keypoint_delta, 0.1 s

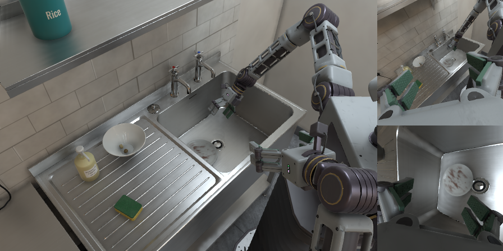R 159 1119 1065, -55 78 -30, 68 63 38, 112. L 207 555 428, -23 55 80, 96 1 27, 112. Camera 1414, 1 75 66, 100 -1 0

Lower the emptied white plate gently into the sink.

R499493500497497498503503501 L500500500500500501500500501
